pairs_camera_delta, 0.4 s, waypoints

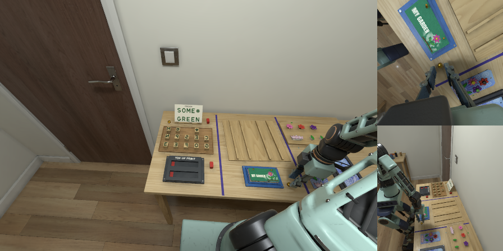R 436 223 647, 0 67 74, 31 -70 64, 28. Base. Camera 681, 0 -67 -74

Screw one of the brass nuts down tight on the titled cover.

position x=+1 y=+17 z=+18 rotation rx=+0.0 ry=+0.1 rz=+0.1 grip=-1 | base forward=+0 left=+0 turn_left=+0.0
